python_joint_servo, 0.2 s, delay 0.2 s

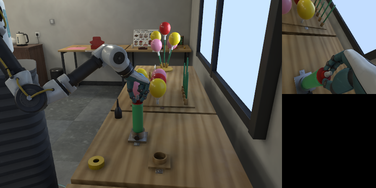R joints 18 24 104 30 -83 -4, 515 -327 190, 0 0 -100, 98 20 0, 16, tips 15 32 124, 24 64 125, 7 61 124, -10 43 56, -22 42 51. Torso joints 427. Base. Camera 176 -1103 524, 39 85 -35, 91 -42 -2
arm.servo_j([0.307, 0.420, 1.815, 0.518, -1.448, -0.076])
arm.gripper.move(0.016)
arm.move_thumb(0.015, 0.032, 0.124)
arm.move_index(0.024, 0.064, 0.125)
arm.move_middle(0.007, 0.061, 0.124)
arm.move_ring(-0.010, 0.043, 0.056)
arm.move_little(-0.022, 0.042, 0.051)
torso.move(0.427)
base.move(0.000, 0.000, 0.000)

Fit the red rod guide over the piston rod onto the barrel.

arm.servo_j([0.306, 0.418, 1.816, 0.516, -1.449, -0.075])
arm.gripper.move(0.038)
arm.move_thumb(0.015, 0.021, 0.124)
arm.move_index(0.023, 0.076, 0.125)
arm.move_middle(0.007, 0.072, 0.125)
arm.move_ring(-0.010, 0.041, 0.061)
arm.move_little(-0.021, 0.041, 0.055)
